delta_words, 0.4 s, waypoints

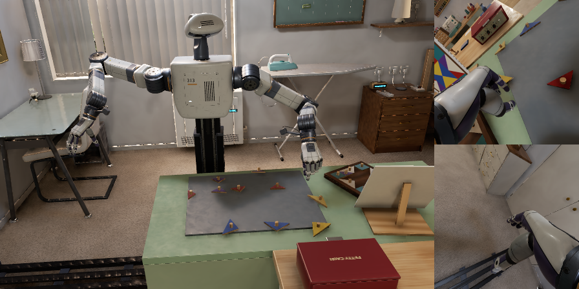R -619 663 1454, 0 100 0, -67 0 -74, 96, tips 15 -12 123, 21 106 124, 4 106 125, -13 107 122, -28 104 102. L 342 761 1314, 1 100 0, -3 0 100, 13, tips 15 -27 125, 15 -66 126, 6 -44 74, -9 -40 66, -22 -39 59. Base. Camera 1684, -2 42 91, 100 4 0

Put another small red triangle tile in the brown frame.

R right 0 L left 107 down 9 away 12 cw 22 open 1t500501500i500500500m500500500r500500499l500500499 B500500500
